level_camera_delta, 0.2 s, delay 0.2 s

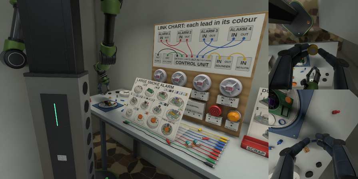R -279 399 1285, -17 98 4, -96 -18 24, 15, tips 0 -17 145, 12 14 146, -12 16 147. L -466 252 1116, 2 100 -3, -60 4 80, 23, tips 0 21 145, 12 -20 146, -12 -19 147. Base. Camera 474, 0 27 96, 100 -1 0

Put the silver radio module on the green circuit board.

R523492454501435499485t500504499i500499500m500496499 L500500500500500500485t500496499i500505499m500503499 B500500500
